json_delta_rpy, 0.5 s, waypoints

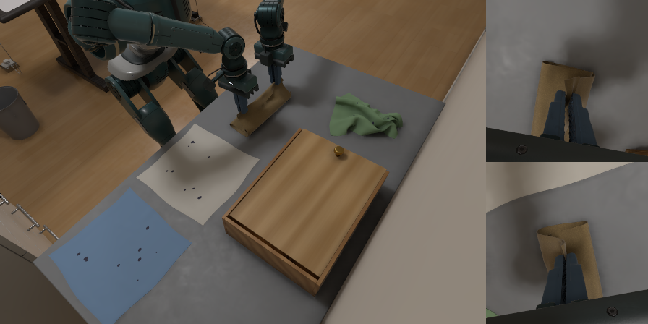R 470 -84 69, 12 0 -99, -99 3 -12, 2. L 476 77 69, 12 0 -99, 99 -2 12, 7. Base. Camera 933 -595 739, -41 43 -80, 78 62 -6

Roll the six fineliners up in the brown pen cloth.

{"right": {"position": {"x": -14.9, "y": 1.0, "z": -20.5}, "rotation": {"roll": -0.1, "pitch": -4.2, "yaw": -0.1}, "grip": 0.00}, "left": {"position": {"x": -15.3, "y": 0.2, "z": -20.1}, "rotation": {"roll": 0.0, "pitch": -4.2, "yaw": 0.0}, "grip": 0.07}, "base": {"forward": 0.1, "left": -0.1, "turn_left": 0.0}}
